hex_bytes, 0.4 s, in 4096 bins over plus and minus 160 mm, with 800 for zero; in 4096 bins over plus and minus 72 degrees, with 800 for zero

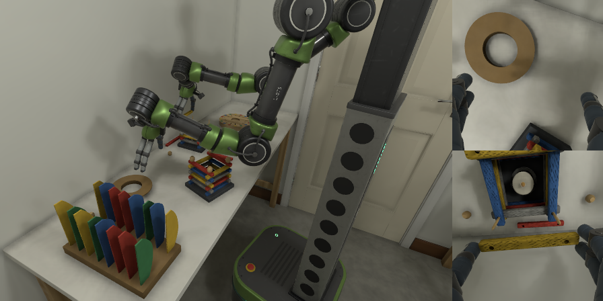R -168 450 1119, -15 99 7, -41 0 -91, 117, tips 0 -67 145, 12 68 147, -12 66 147. L -242 478 772, -17 98 6, 25 -2 97, 126, tips 0 75 145, 12 -74 146, -12 -74 147. Base. Camera 1381, 3 50 87, 100 -5 0

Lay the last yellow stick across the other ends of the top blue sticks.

8857E980E800800800302800800800800800800800800800800800800800800800000800800800800800800800800800800800800
